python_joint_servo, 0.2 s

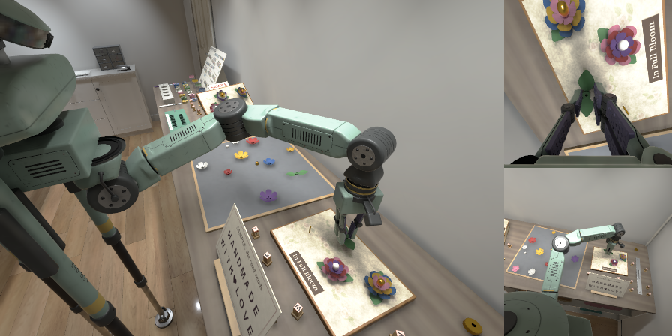R joints -9 106 90 76 74 93 42, 745 -299 924, 1 0 -100, -94 33 -1, 19. Torso joints 618. Base. Camera 397 -567 1406, 29 76 -58, 92 -38 -4
arm.servo_j([-0.156, 1.856, 1.577, 1.318, 1.297, 1.632, 0.738])
arm.gripper.move(0.019)
torso.move(0.618)
base.move(0.000, 0.000, 0.000)

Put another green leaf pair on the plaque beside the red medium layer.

arm.servo_j([-0.157, 1.845, 1.584, 1.324, 1.304, 1.622, 0.736])
arm.gripper.move(0.017)
